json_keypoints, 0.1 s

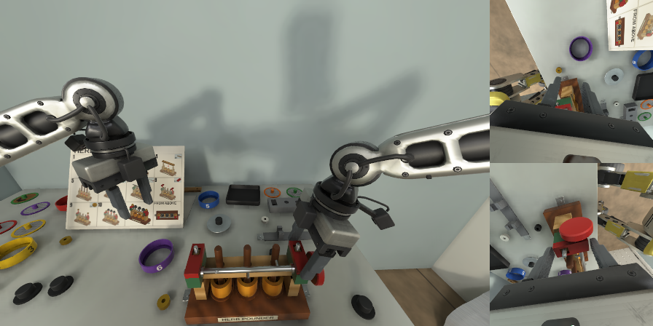R 367 -29 169, -8 25 -96, -96 -29 1, 69. L 332 315 245, 0 0 -100, 98 -20 0, 39. Base. Camera 129 24 476, 87 23 -44, 26 -97 0
{"right": {"points": [376.6, -58.9, 285.0, 409.3, -16.1, 168.9, 324.1, -41.9, 169.6]}, "left": {"points": [332.4, 315.4, 364.9, 361.3, 309.0, 244.9, 303.3, 320.9, 244.9]}, "base": [0.0, 0.0, 0.000]}

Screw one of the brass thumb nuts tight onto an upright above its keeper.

{"right": {"points": [375.1, -60.2, 311.3, 411.9, -16.8, 195.3, 320.3, -45.4, 195.2]}, "left": {"points": [347.4, 363.9, 357.9, 376.8, 360.8, 237.9, 317.9, 366.1, 237.9]}}
